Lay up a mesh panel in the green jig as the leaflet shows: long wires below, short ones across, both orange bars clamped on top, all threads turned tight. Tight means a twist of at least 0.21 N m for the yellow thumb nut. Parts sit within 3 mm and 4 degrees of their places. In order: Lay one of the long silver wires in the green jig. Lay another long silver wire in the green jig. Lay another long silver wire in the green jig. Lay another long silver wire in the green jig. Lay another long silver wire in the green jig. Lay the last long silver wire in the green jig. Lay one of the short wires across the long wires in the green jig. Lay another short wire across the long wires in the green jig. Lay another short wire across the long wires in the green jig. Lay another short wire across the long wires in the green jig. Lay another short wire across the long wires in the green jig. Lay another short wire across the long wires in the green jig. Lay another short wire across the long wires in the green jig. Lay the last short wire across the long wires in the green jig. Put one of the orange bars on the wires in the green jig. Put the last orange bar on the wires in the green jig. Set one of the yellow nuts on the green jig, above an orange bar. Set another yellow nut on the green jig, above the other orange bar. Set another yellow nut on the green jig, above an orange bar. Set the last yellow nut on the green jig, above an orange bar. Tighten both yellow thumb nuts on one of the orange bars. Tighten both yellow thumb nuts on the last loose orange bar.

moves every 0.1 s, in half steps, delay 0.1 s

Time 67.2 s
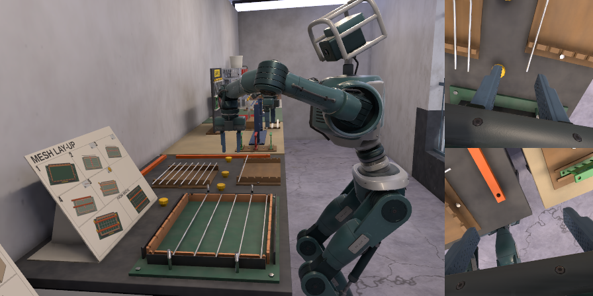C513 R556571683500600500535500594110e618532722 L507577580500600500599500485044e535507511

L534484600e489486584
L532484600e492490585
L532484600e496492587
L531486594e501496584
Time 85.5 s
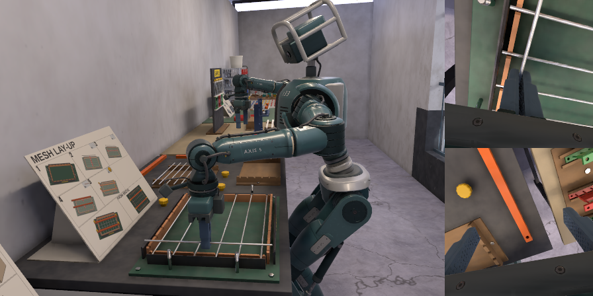C513 R522571684500600500534500594110e583532724 L488602437500600500515500599003e561542456

L500518498
L500514498
L500510500
L498504501498500500510
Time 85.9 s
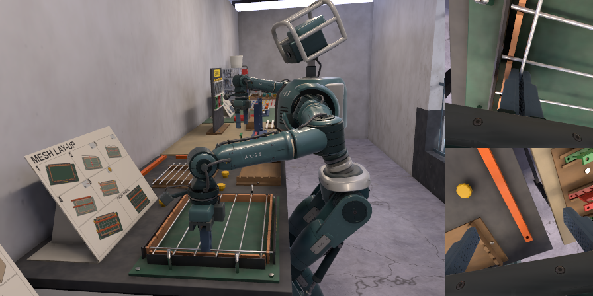C513 R522571684500600500534500594110e583532724 L488605436500600500515500599003e560541456

L500502502
L501502504500500500500
hold
hold
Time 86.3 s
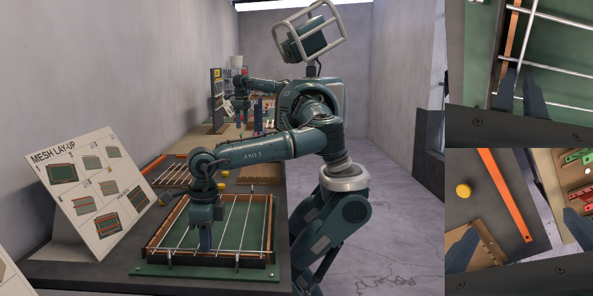C513 R522571684500600500534500594110e583532724 L488605437500600500515500599012e560542456

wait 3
L500478498
L500454502500502500532
L497432522500508502500
L496428551500514502500
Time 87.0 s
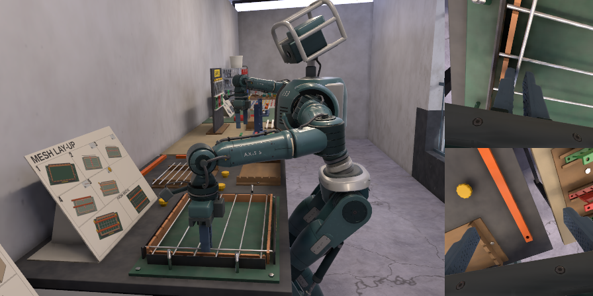C513 R522571684500600500534500594110e583532724 L488600438500600500516500599020e561542456

L496454579498522500500
L493480599499526498500
L493490607500530498500
L495492610502530500500
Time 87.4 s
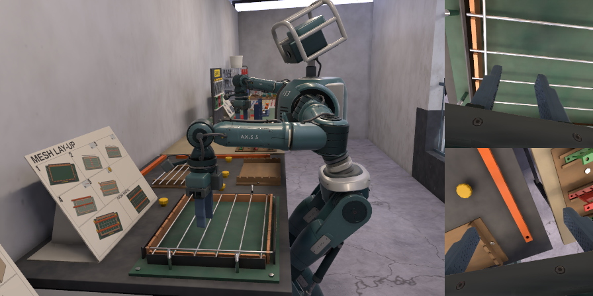C513 R522571684500600500534500594110e583532724 L487591456500600499533501595044e562541456

L495492608502530500500
L494492605500530500500
L493492609500530498500
L493494607502530499500
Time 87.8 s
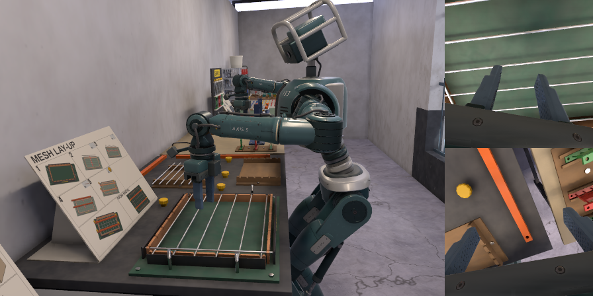C513 R522571684500600500534500594110e583532724 L485589479500600499553501585044e556538457

L493494607502530500500
Re500500498 L494492605500530500500e445468516
L493492607500530500500e437460522
L493490607502528500500
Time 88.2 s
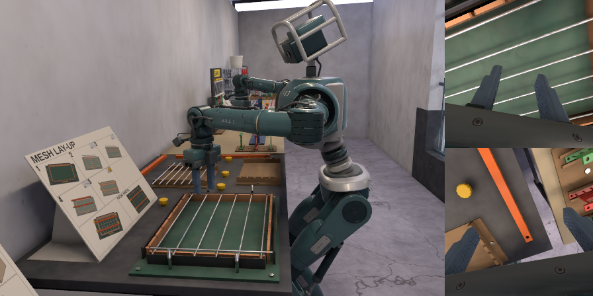C513 R522571684500600500534500594110e583532724 L484588503500600499571501571044e544532460

L493492607502528500500
L494492605500530500500
L493492607500530500500e424462552
L493492607502530500500e427462559
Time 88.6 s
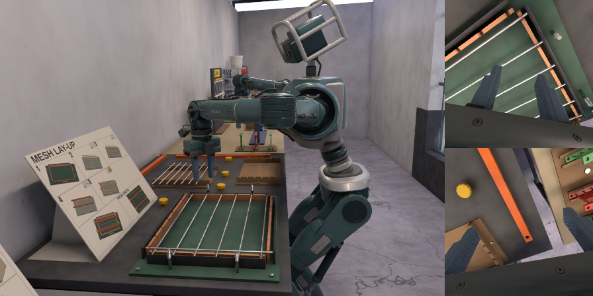C513 R522571684500600500534500594110e583532724 L482586526500600499585501553044e527524469

L494492605502530500500e429468566
L494494603500530498500e433474568
L492494605500528500500e435478577
L491492607502528500500e440480582
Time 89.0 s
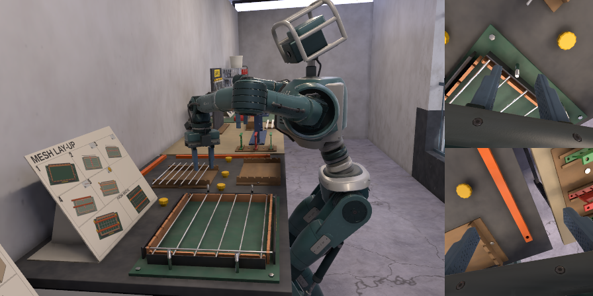C513 R522571684500600500534500594110e583532724 L481585546500600499593500536044e516519481

L493490607502530500500e445486586
L494492605500530500500e453486588
L494492605500530500500e458490593
L493492607502530500500e464496594
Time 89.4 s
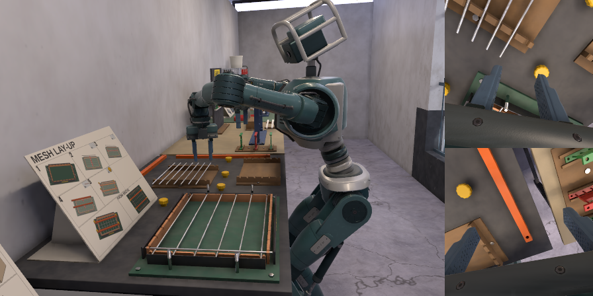C513 R522571684500600500534500594110e583532724 L479583572500600499599500512044e501514505

L493492607502530500500e469500596
L493494601502528500500e476504593
L495494581500522500500e487502575
L495496556502516500500e492504552
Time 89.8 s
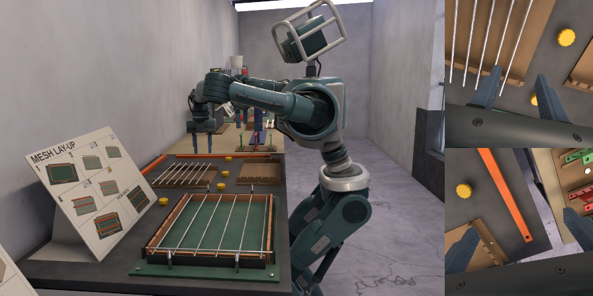C513 R522571684500600500534500594110e583532724 L478582592500600499600500492044e497515520

L498498526
L498500508
L500500500500500502500
hold
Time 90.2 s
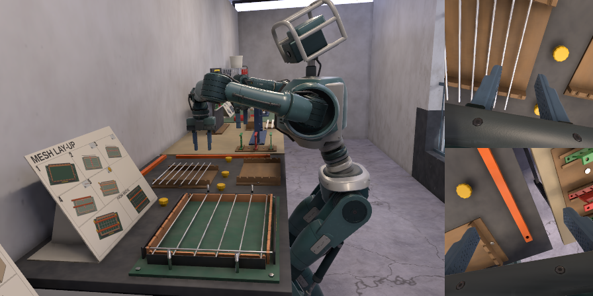C513 R522571684500600500534500594110e583532724 L478581600500600500599500485044e496515527

L500504500500500500474
L498522500
L499546498
L499570498
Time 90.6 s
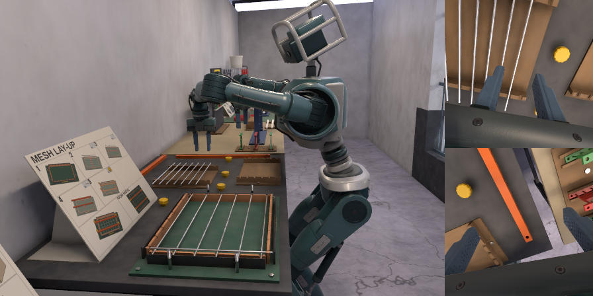C513 R522571684500600500534500594110e583532724 L477584600500600500599500485029e495518527

L499586498e491540504
L500578498500502500500e493530511
L500562500e495528505
L500546500e495526503
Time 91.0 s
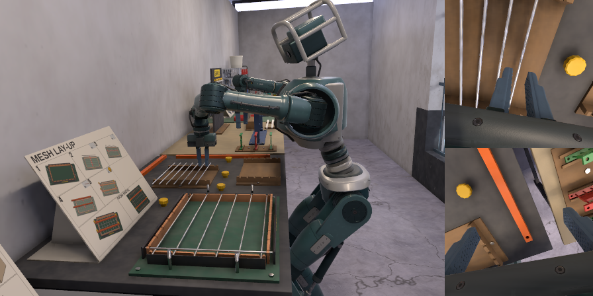C513 R522571684500600500534500594110e583532724 L478601599500600500599500484018e493525529

L500538500e497520503
L500522500
L500506500
hold
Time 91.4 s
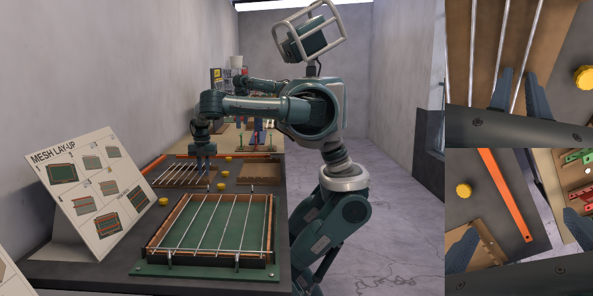C513 R522571684500600500534500594110e583532724 L477607599500600500599500484018e493528530

hold
L500500500500500500482
hold
hold
hold
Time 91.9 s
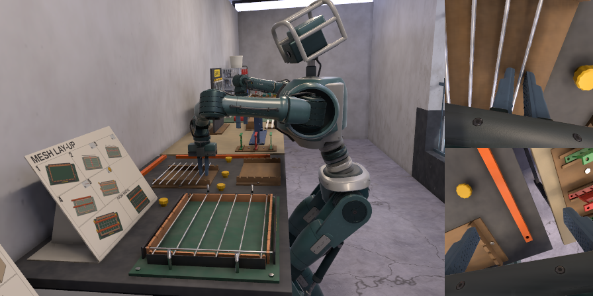C513 R522571684500600500534500594110e583532724 L478607599500600500599500484004e493528529

hold
hold
L500476500
L501452496500498500500
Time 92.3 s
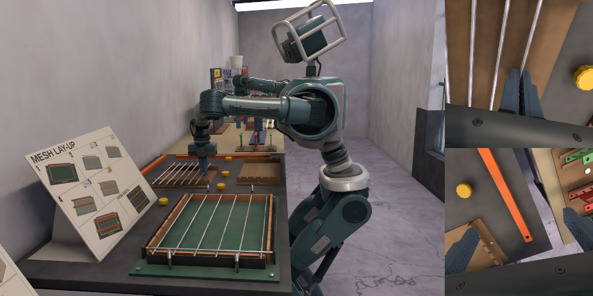C513 R522571684500600500534500594110e583532724 L478607599500600500599500484003e493527529

L503434480500494500500
L504432456500488500500
L505452425500478500500e519462428
L508482403500470500500
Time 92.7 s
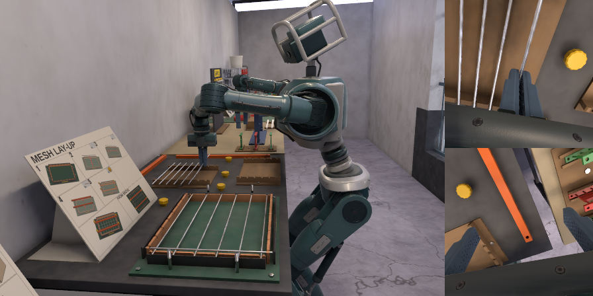C513 R522571684500600500534500594110e583532724 L478593593500600500600500491003e496519519

L509498393500468498500
L509500391499468498500
L509500391498468500500e542498407
L509500393500468500500e550502409
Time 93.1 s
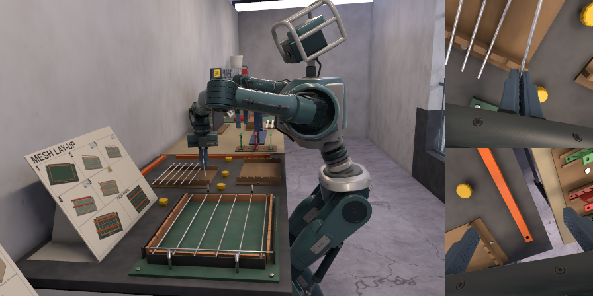C513 R522571684500600500534500594110e583533724 L480592573500600500599500512003e501519502

L508500395500468500500e555508414
L509500391498468500500e563512414
L509500393498468500500e568514419
L509500393500468498500e573518427
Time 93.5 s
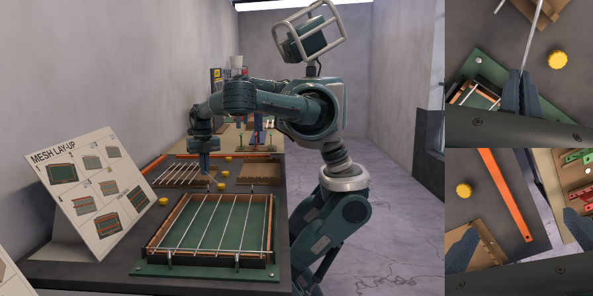C513 R522571684500600500534500594110e583533724 L482592546500600500592500538003e517521478

L508500395500468498500
L508500395498468500500
L509500393498468500500
L509500391498468500500
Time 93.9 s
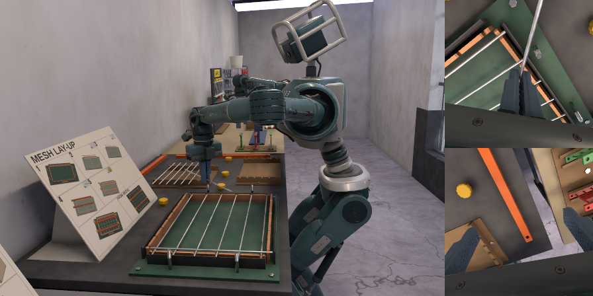C513 R522571684500600500534500594110e583533724 L484592523500600500580500560003e535528464

L507500393500468500500
L507500393500468500500
L509500391498468500500
L509498393498468500500
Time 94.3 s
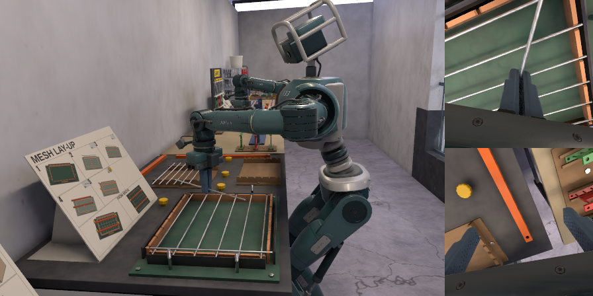C513 R522571684500600500534500594110e583533724 L486592500500600501564499577003e551536458

L507498393498468500500
L507500393500468500500
L507502393500468500500
L507500393498468500500e531522499
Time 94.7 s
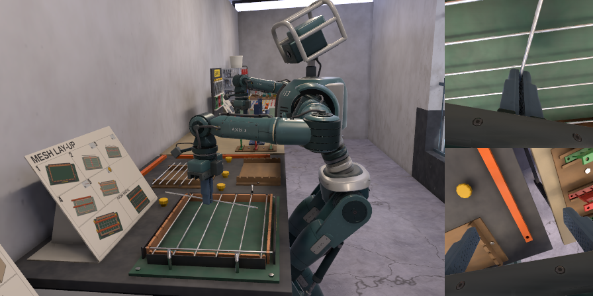C513 R522571684500600500534500594110e583533724 L487592479500600501546499589003e559540456

L508500395498468500500
L507500401500470500500
L507500419498476500500
L503498443498482500500
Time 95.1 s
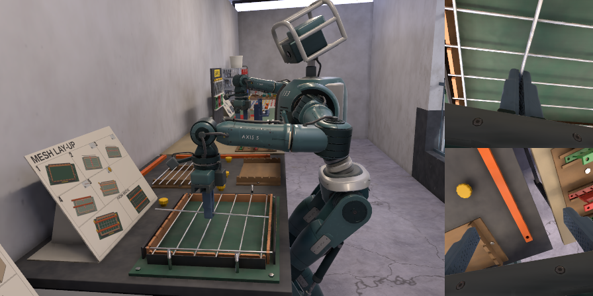C513 R522571684500600500534500594110e583533724 L490592454500600501521499598003e565544456

L501498471
hold
L498500500
hold
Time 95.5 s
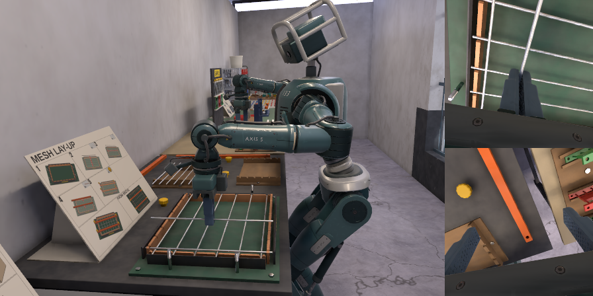C513 R522571684500600500534500594110e583533724 L490592449501600500516500599003e564544456

L500504500
L500518500500498502500
L500536502
L500544502
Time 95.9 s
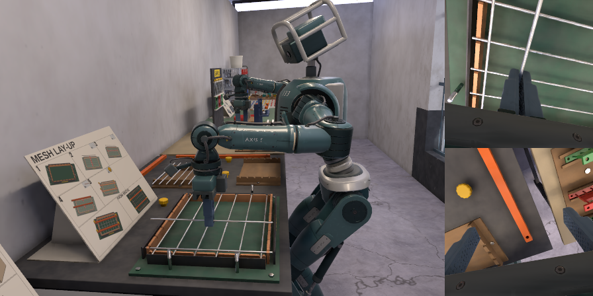C513 R522571684500600500534500594110e583532724 L490594449500600500515500599003e565544456

L500544500
L500534500
L500524500
L500518500
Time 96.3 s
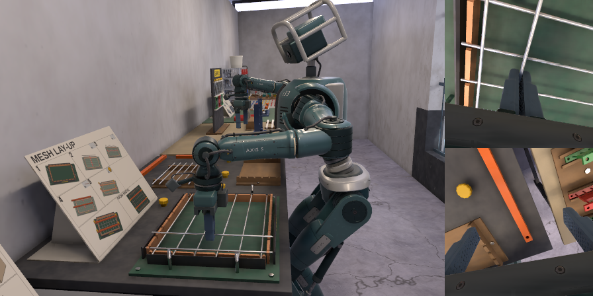C513 R522571684500600500534500594110e583532724 L490603449500600500515500599003e565544456

L500516500
hold
L500502500500500500513
hold
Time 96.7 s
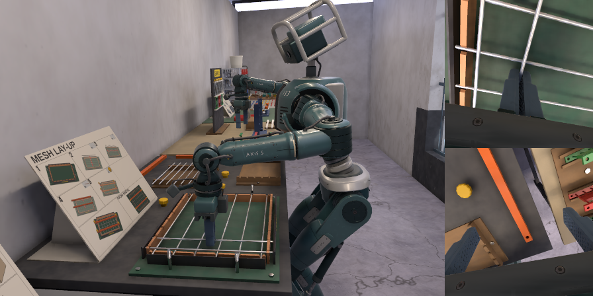C513 R522571684500600500534500594110e583532724 L490605449500600500515500599003e565543456

hold
hold
hold
hold
L500476500e502506500
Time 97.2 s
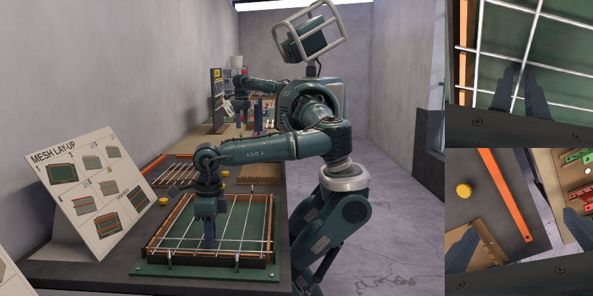C513 R522571684500600500534500594110e583532724 L490606449500600500515500599016e565543456

L499452504500500500528e504508501
L496436526500508500500e496506501
L494436552500516500500e492496500
L491456580500524500500e484490500
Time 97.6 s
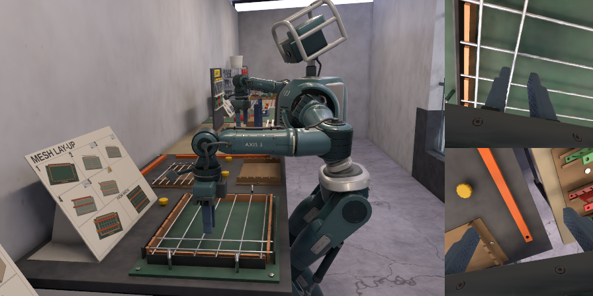C513 R522571684500600500534500594110e583532724 L489593454499600500521500598033e564544456

L489480600499528498500
L487492606499530498500
L487492610500532500500
L487492606502532500500
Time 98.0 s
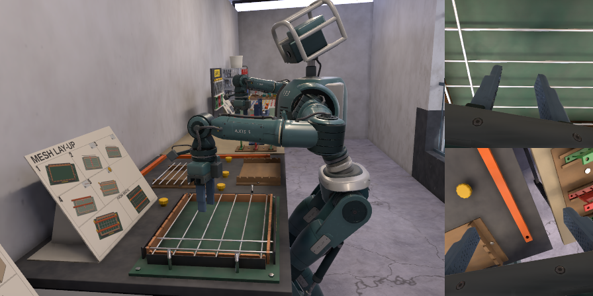C513 R522571684500600500534500594110e583532724 L486590476500600499542501591044e559540456

L487492608502534500500
L487492608502532500500
L487492608502532500500
L487492606500532500500e430460527
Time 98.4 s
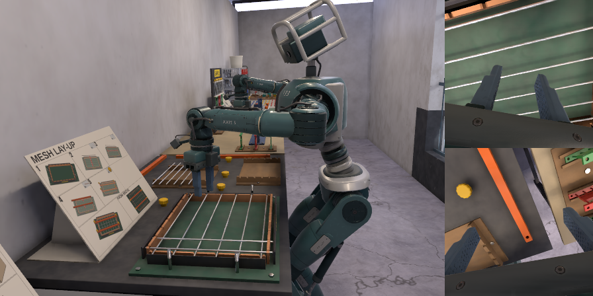C513 R522571684500600500534500594110e583532724 L483588500500600500563501578044e547534459

L487492606500532500500e426452534
L487490608500532500500e425454540
L487492608502532499500
L485492607502532499500
